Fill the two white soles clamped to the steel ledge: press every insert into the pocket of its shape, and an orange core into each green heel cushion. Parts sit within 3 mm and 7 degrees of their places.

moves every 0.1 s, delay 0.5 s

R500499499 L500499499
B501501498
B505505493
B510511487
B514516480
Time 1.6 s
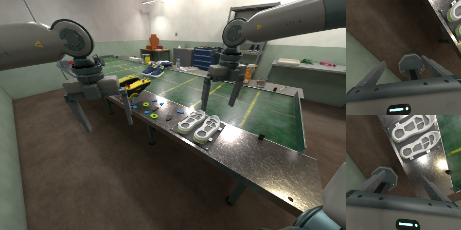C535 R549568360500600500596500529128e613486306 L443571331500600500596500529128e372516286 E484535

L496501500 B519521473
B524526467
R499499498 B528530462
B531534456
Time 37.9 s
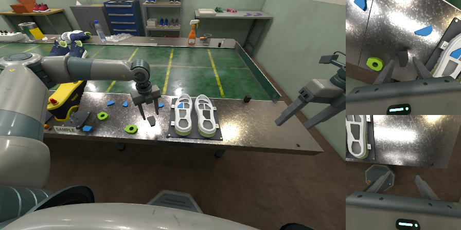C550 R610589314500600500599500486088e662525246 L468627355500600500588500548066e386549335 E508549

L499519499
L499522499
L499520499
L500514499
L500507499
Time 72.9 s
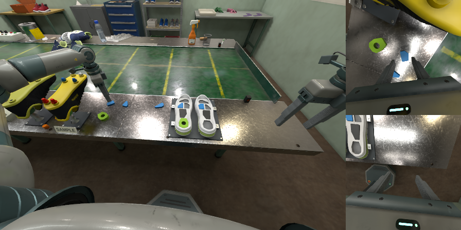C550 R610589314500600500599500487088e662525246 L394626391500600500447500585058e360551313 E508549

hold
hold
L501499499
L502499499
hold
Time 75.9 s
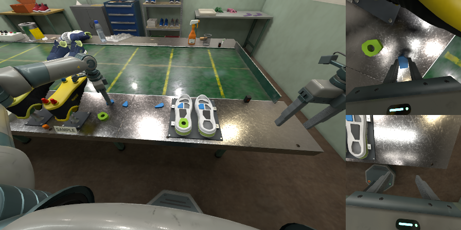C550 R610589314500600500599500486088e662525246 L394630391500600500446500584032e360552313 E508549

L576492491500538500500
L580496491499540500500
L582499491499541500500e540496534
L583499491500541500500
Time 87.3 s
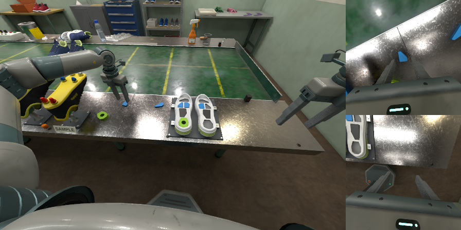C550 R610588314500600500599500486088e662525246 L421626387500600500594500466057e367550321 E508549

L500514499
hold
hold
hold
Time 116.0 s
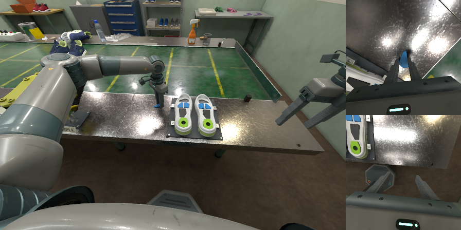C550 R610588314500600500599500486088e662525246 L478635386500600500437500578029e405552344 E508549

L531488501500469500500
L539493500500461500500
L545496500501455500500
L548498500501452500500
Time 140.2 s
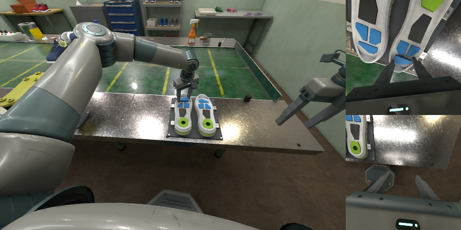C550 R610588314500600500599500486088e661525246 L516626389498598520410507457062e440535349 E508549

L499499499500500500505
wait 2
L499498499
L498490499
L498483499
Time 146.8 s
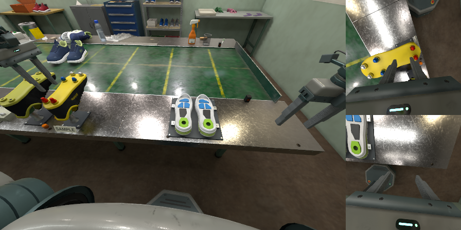C550 R610588314500600500599500486088e662525247 L348583361501600500474500403046e341539279 E508549

L493558499
L499562499
L500562499
L501556499
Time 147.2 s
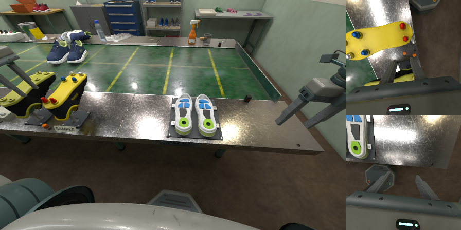C550 R610588314500600500599500486088e662525247 L330590358501600500484500401046e340543276 E508549

L501547499
L501533498
L501519499
L501508499
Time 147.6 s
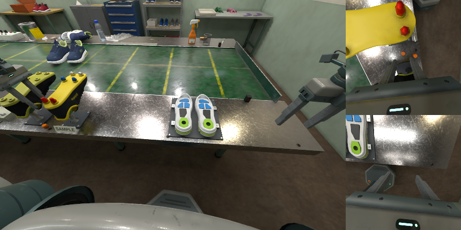C550 R610588314500600500599500486088e662525247 L329611358500600499485499401046e339548274 E508549

hold
hold
hold
hold
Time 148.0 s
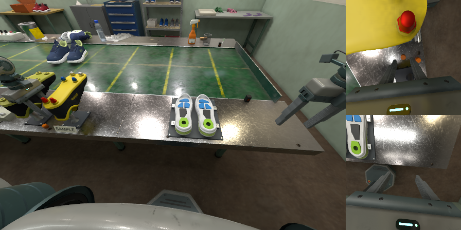C550 R610588314500600500599500487088e662525247 L329624358500600499485499401046e339550273 E508549

hold
L501498499
L502498498
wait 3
L501504499500499500500
L501511499500497500500
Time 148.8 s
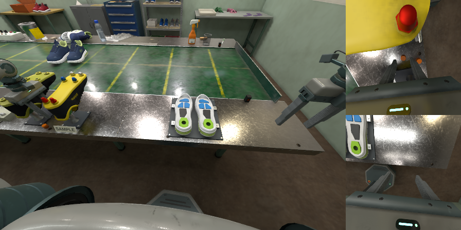C550 R610588314500600500599500486088e662525247 L329625358500600500485500401046e338550273 E508549

L501518499
L500521499500497500500
L500519499
L500513499
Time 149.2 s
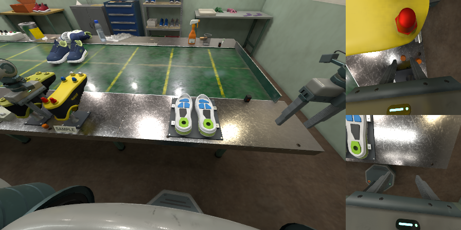C550 R610588314500600500599500486088e662525247 L329625358500600500485500401046e338551273 E508549

Le500497502
L501502499
hold
L501499499501500500464
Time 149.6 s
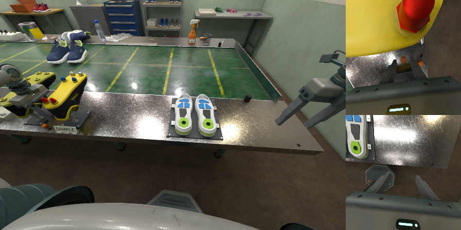C550 R610588314500600500599500487088e662525247 L329632358500600499488499401046e339551274 E508549

hold
hold
hold
hold
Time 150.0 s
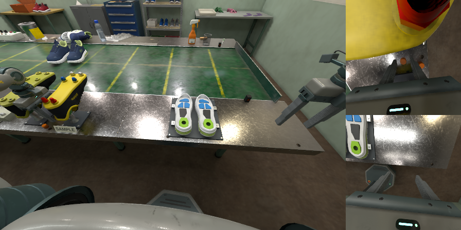C550 R610588314500600500599500487088e662525247 L329634358500600500488500401046e339551274 E508549

hold
L500484499
L500472499
L501469499
L501475499
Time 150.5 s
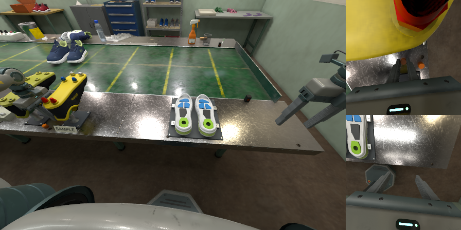C550 R610588314500600500599500486088e662525247 L329634358500600500488500401021e339551274 E508549

L501472499
L501462499
L501449499
L501440498
L500435498e504484508
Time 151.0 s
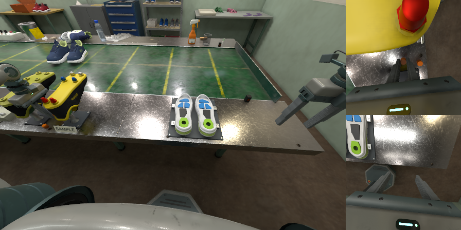C550 R610588314500600500599500486088e662525247 L329626358500600501489501401021e338551273 E508549

L501434499
L503433499
L507435498
L520442497499502500500
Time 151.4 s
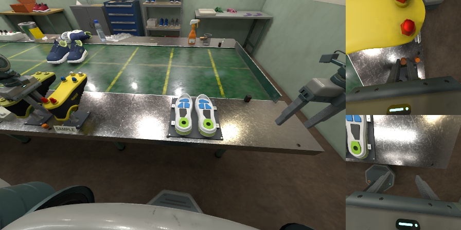C550 R610588314500600500599500486088e662525247 L329614358500600501489501401021e338549272 E508549

L534453495499503500500
L552468494499505500500
L567481493500506500500
L577492491500507500500e502494504
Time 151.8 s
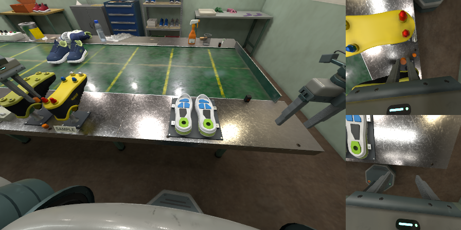C550 R610588314500600500599500486088e662525247 L329592358500600501489501401021e339543275 E508549

L582497490500508499500e503492506
L585499490499508498500e506488512
L586499491499508498500e508486516
L586500491499508499500e511484522
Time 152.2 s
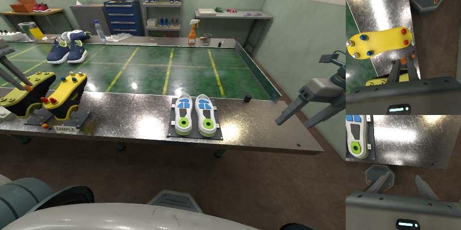C550 R610588314500600500599500486088e662525247 L341578357499600500485500401021e340540277 E508549

L586500491500508499500e514481526
L586500490500508499500e517478529
L586500490500508498500e521476533
L586500490499508498500e526472537
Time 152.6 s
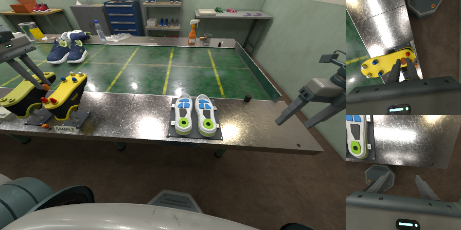C550 R610588314500600500599500486088e662525247 L368576355499600500476500403021e342537280 E508549

L586500491499508498500
L586501491499508499500
L586501491500508499500
L586500491500508499500e547470546
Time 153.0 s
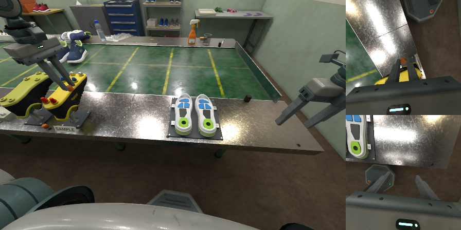C550 R610588314500600500599500486088e662525247 L396576352498600501467500405021e347530289 E508549

L586500491500508498500e553470545
L586502490499508498500e558472545
L586506490499508498500
L586516491500508499500
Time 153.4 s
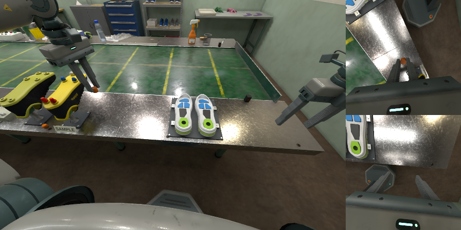C550 R610588314500600500599500486088e662525247 L427576349498600500458500409021e358520303 E508549

L586529491500507499500
L586544491500507499500
L586555491500508498500e580513546
L585562491500508498500e583521543
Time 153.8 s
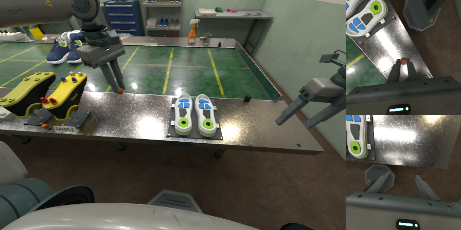C550 R610588314500600500599500486088e662525247 L451576347499600500451499413021e376510317 E508549

L582564491500508498500e584527538
L572559492500507498500
L559550493500505498500
L540535495500504498500
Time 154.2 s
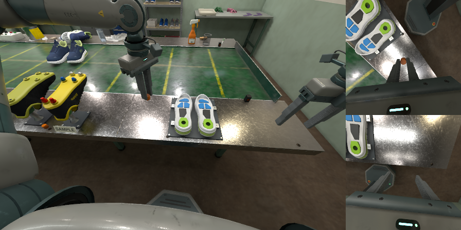C550 R610588314500600500599500486088e662525247 L479586345498600500444499417021e400510333 E508549

L524522497
hold
hold
hold
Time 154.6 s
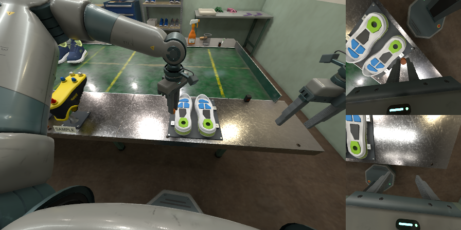C550 R610589314500600500599500486088e661525246 L505606342499600500437499423021e426518344 E508549

L500500499
hold
hold
hold
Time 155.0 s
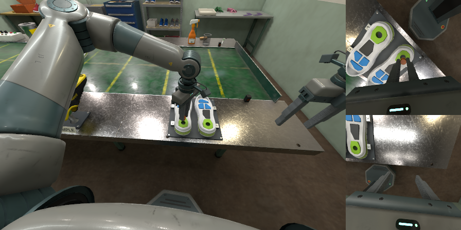C550 R610589314500600500599500487088e661525247 L513614342500600500435500424021e432522346 E508549

hold
L497500499
hold
hold
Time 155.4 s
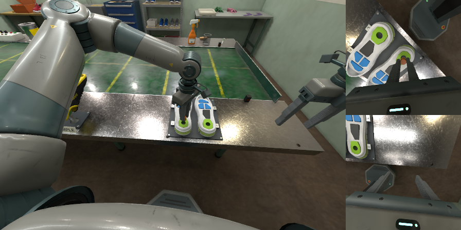C550 R610589314500600500599500487088e661525247 L514614342500600500435500424021e432522346 E508549

hold
hold
L499504499
L499508499
L499512500
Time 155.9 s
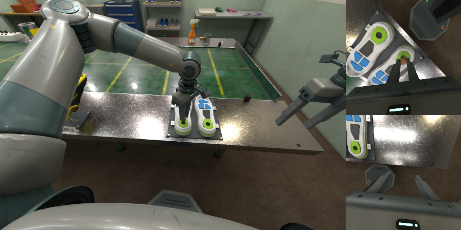C550 R610589314500600500599500486088e662525247 L513614342500600500435500424021e432522346 E508549

L499513500
L499511500
L499509499
L499507499
L499506499
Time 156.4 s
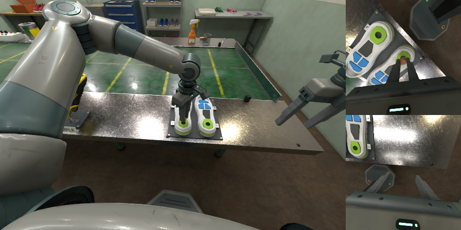C550 R610589314500600500599500486088e662525247 L513616342500600500435500424021e432524346 E508549

L499504499
hold
hold
L499500499500500500510
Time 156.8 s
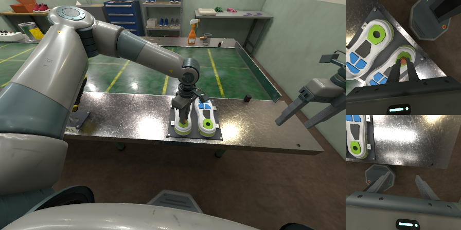C550 R610589314500600500599500487088e662525247 L513620342500600500435500424021e432526347 E508549

L499500499500500500507
L499498499
L499492499
L499487499
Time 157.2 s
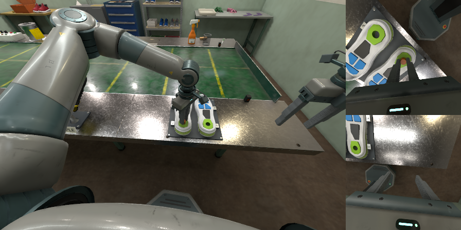C550 R610589314500600500599500486088e662525247 L513621342500600500435500424026e432526347 E508549

L499487499
hold
hold
hold
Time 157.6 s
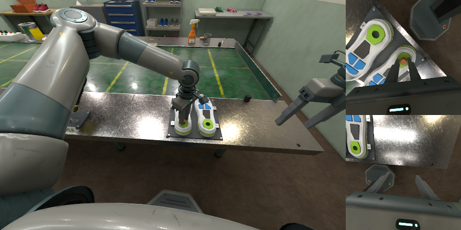C550 R610589314500600500599500487088e662525246 L513621342500600500435500424028e432526347 E508549

L498499500500500500472
hold
hold
hold
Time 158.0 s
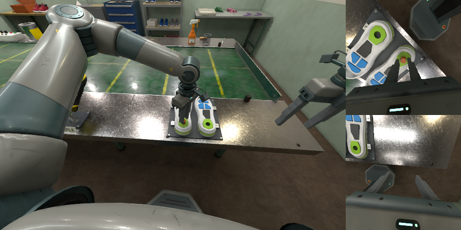C550 R610589314500600500599500486088e662525247 L513618342500600500435500424028e432524347 E508549

L499500499
L499504499
L499507498
L499510499
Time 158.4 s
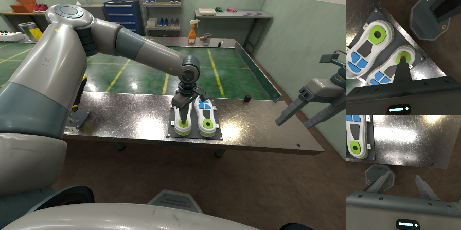C550 R610589314500600500599500486088e662525247 L513618342500600500435500424000e432525347 E508549

L499512499
L499513499
L499515499
L499516499
L499517499
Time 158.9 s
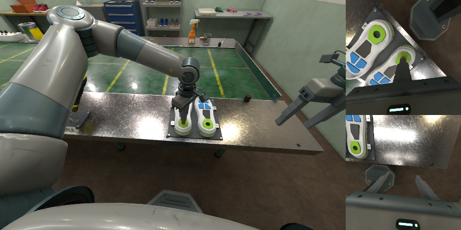C550 R610589314500600500599500486088e662525247 L513620342500600500435500424000e432526347 E508549

L499517499e505508502
L499521499e506509502
Le505510502
hold
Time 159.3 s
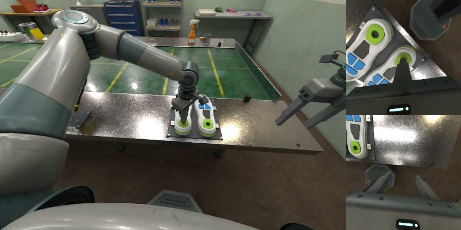C550 R610589314500600500599500486088e662525247 L513623342500600500435500424000e433528348 E508549

hold
hold
hold
L499509499500500500500
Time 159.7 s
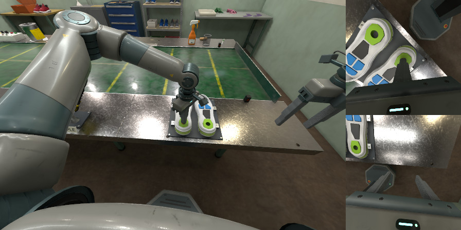C550 R610589315500600500599500486088e662525248 L514623343500600501435501424000e434527349 E508549

L498498499
L496493499
L491488499
L478475499
L462461498500501500500
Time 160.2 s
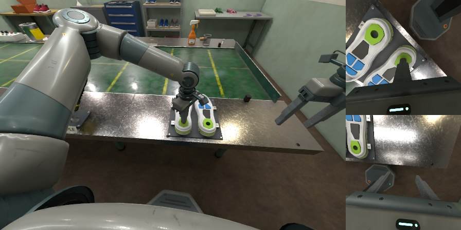C550 R610588315500600500599500486088e662525248 L514623343500600500435500424000e434527348 E508549

L444449499500502500500
L430441500500503500500
L420436500500503500500
L415435499500504500520
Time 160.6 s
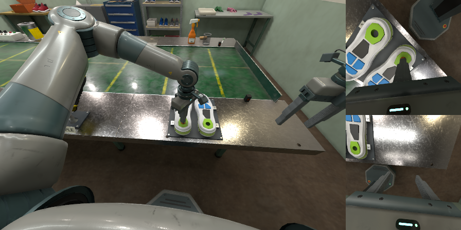C550 R610588314500600500599500487088e661525246 L511619342500600500435500424000e430524346 E508549

L413435499e414482450
L412439498499504501528e420488447
L412448498499504501500
L412461499499504501509
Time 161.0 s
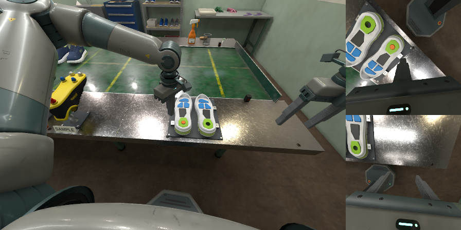C550 R610588314500600500599500487088e662525246 L490602342500600501433501426000e407515338 E508549

L412477500499503501500
L412488500500503501509
L412496499500503501500e447532449
L412499499500504501500e452533448
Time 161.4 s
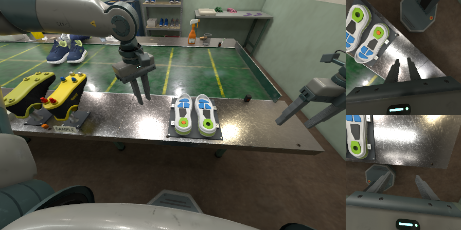C550 R610588314500600500599500486088e662525247 L462582342501600501430501429028e379511321 E508549

L412500499e458534449
L412500500500503501500e464536452
L412500500500503501500e470533454
L412500500500504501500e476532459
